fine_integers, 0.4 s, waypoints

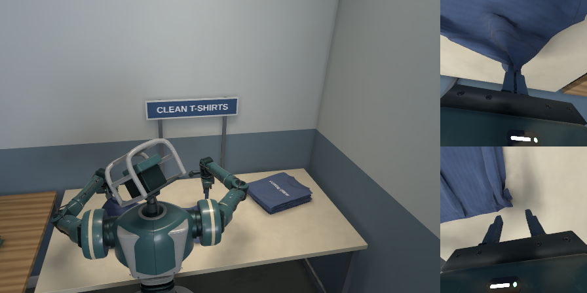R 588 -291 904, 1 0 -100, 100 -2 1, 49. L 628 236 915, 39 -2 -92, 4 100 -1, 2. Base. Camera -985 -22 2045, 87 -19 -46, -19 -98 3
58799,-29134,90407,22360,21938,128,4857,62794,23619,91462,568,27448,-196,249,0,0,0

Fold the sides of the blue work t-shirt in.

58638,-28727,90142,19770,24091,171,4857,62790,23623,91472,552,27449,-192,92,-14,4,0
